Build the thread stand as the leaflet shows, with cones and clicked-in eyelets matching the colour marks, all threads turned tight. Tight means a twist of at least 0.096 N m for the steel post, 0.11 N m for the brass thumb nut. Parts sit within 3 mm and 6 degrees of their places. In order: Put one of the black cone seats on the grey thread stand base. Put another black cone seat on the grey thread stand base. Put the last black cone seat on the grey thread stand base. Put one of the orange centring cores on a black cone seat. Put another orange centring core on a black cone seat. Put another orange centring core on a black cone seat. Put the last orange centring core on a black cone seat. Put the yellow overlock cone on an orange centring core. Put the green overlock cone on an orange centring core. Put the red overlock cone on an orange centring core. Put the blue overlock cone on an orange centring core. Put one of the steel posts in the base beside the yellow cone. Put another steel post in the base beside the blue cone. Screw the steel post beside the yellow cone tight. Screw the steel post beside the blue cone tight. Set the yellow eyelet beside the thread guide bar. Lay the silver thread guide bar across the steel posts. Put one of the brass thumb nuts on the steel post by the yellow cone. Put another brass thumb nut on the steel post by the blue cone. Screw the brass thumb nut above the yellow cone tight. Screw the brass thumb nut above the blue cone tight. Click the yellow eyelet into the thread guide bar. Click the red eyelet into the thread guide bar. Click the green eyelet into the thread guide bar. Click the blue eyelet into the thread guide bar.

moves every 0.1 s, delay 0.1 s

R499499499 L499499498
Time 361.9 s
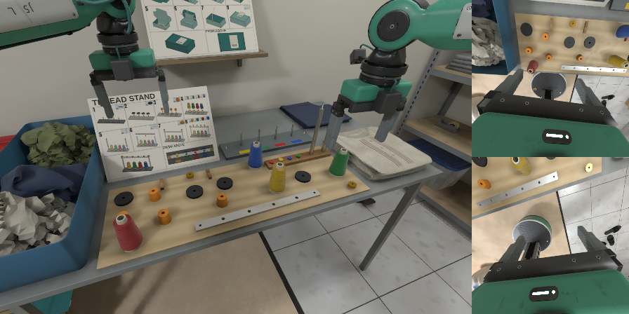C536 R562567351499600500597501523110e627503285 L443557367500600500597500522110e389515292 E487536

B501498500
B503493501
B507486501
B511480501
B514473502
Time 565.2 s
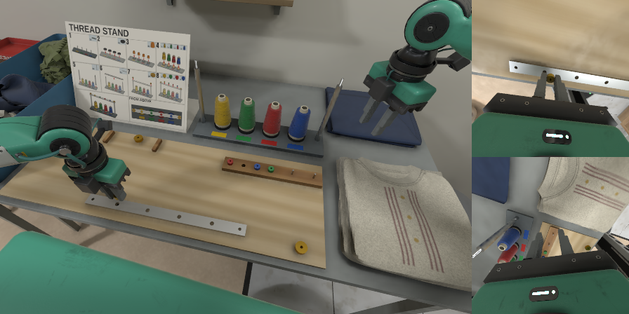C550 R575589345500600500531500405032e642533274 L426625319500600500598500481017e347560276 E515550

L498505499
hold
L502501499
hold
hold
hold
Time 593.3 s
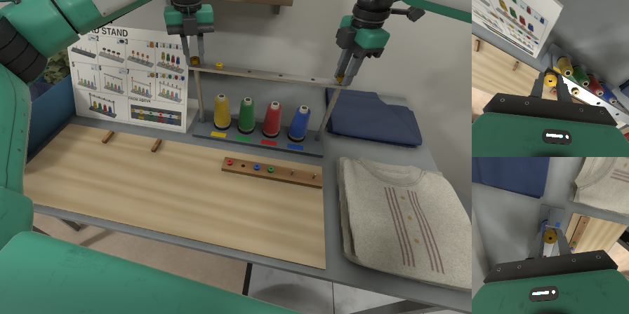C550 R565580378501600500499500400027e617526295 L471579398500600500600500498025e404545340 E515550

R500500498500557500500e484491506 L501500498500555500500
R500500499500553501500 L501500498500550500500
R500500499500533501500 L501500498499531500500
R500500498500511500500 L501500498499511500500
L501500498500502500500
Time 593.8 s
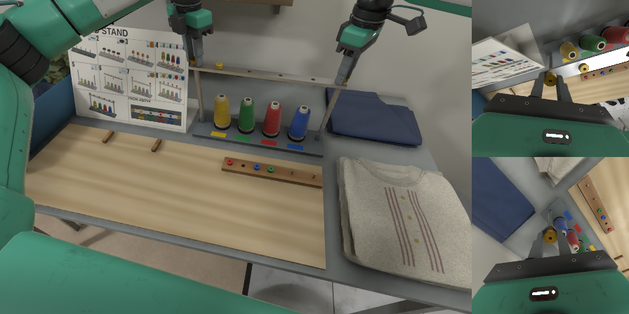C550 R565580378501600500433501426027e616523294 L470579398500600500575500434025e405546340 E515550

hold
R500500499500500501510 L501500498500500500511
R500500499500500501509 L501500499
hold
R502501498
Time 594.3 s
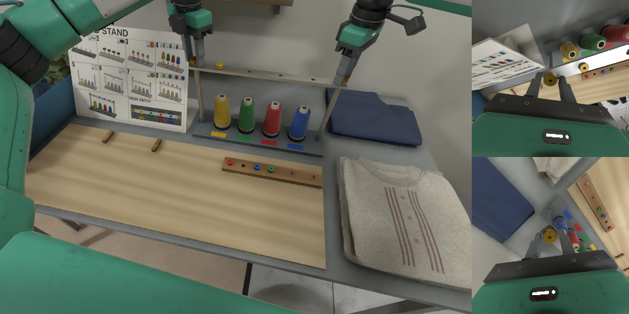C550 R565580378500600500432500426036e616524295 L471579398500600500575500434036e405546340 E515550

R502501498500496500500 L502501499500496500500
R502501498500476500500e487502509 L502500499500476500500e494499497
R501501499501455500500 L501500499501456500500
R501500499501447500500 L500499499501447501500
R502501498500445500500e489507510 L501500498500445500500
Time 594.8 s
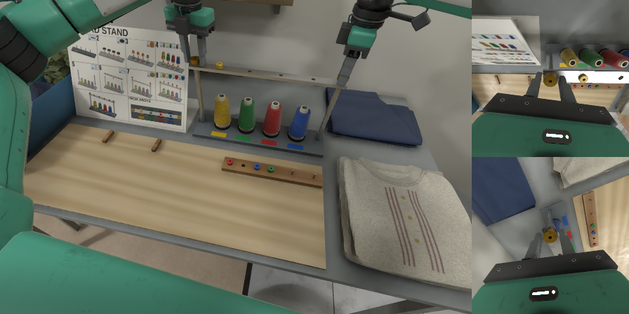C550 R565580378500600500472501404036e616525295 L471579399500600500596500473036e405544340 E515550

R502502498500445500500 L501500499500445500500
R501500499501445500500 L501500499501445500500
R500500499501445500500e489507510 L501500498501444500500
R501501498500445500500 L501500498500445500500
R501501498500444500500e488506510 L501500499500445500500
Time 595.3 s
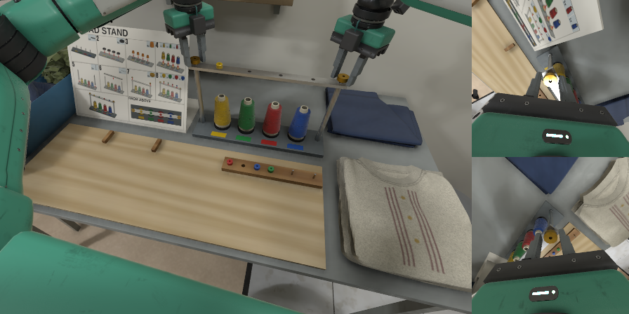C550 R565580378500600500577500436036e618531296 L471579399500600500563500578036e405544339 E515550

R501501499500445500500 L501500499500445500500
R501501499501445500500e487504510 L501500498501444500500e493499497
R501501498501445500500 L501500498501445500500
R501500498500444499500 L501500498501445500500
R501501498500444499500e486504511 L501500499500444500500
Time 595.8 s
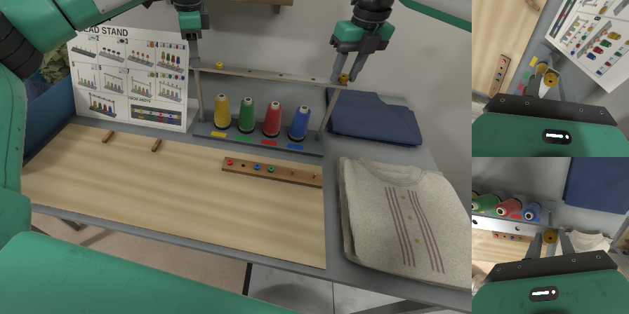C550 R565580378500600500593499536036e619534297 L471579398500600500463500593036e404542339 E515550

R501501499500445500500 L501500500500444500500
R501500499500445500500e487503509 L501500499500445500500
R501501498500445500500 L501500498501445500500
R500501498501445500500e488503509 L501500498501445500500
R501501498501445500500 L501500498500445500500
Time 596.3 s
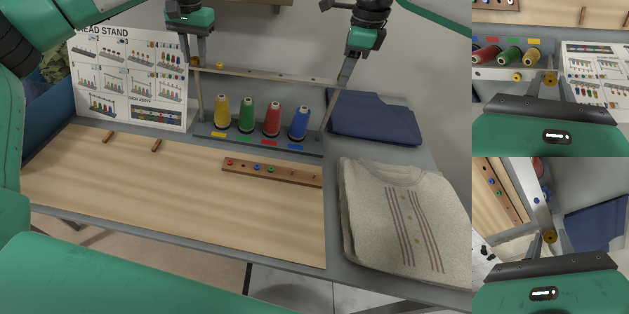C550 R565580378500600500515500599036e619537297 L471579399500600501401500513036e404541339 E515550

R502500499500444500500e487502509 L501500499500445500500e495498497
R501501499500444500500 L501500499500444501500
R501500498500445500500 L501500499500444501500
R501501498500445500500e487502509 L501501498500445500500
R501501499500444500500 L501500498501445500500
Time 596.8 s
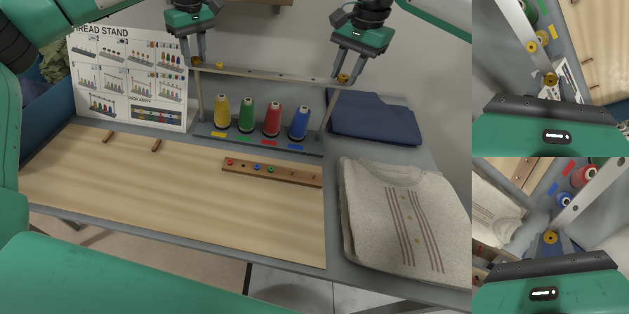C550 R565580378500600500421500561036e619539298 L471579399500600500440500420036e404539338 E515550

R501500498501445500500e487502510 L501499499501445500500
R501501498501448500464 L501500499500448500464
R501501499500468500500 L501500498500468500500
R501501499
L501500499
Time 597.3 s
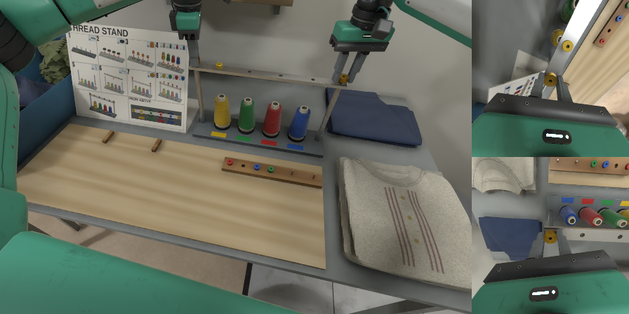C550 R565580378501600500400501495026e619541298 L471579399500600500506500400025e404538338 E515550

R501501499500504501500 L501500499500504500500
R501501499500524501500e487494507 L501500499500523500500
R501501498500545500500 L501500499500544500500
R501501498500554500500 L501500498500554500500
R501501498500555500500e487494507 L501500498500555500500e494505499
